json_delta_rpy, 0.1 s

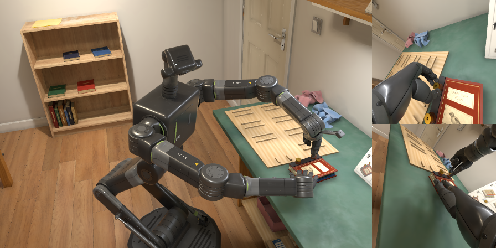R 613 14 -6, -1 23 -97, -10 97 23, 30, tips 55 104 74, 26 143 96, 4 153 102, -18 145 97, -40 123 85. L 621 221 62, -1 0 -100, 3 -100 0, 14, tips 15 -32 124, 24 -60 125, 6 -60 124, -10 -41 63, -21 -40 57. Base. Camera 758 -1066 955, -44 74 -51, 88 48 -6

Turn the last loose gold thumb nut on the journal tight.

{"right": {"grip": 0.15}, "left": {"position": {"x": -0.3, "y": -0.4, "z": 0.0}, "rotation": {"roll": 0.0, "pitch": 0.0, "yaw": -7.2}, "grip": 0.00}}
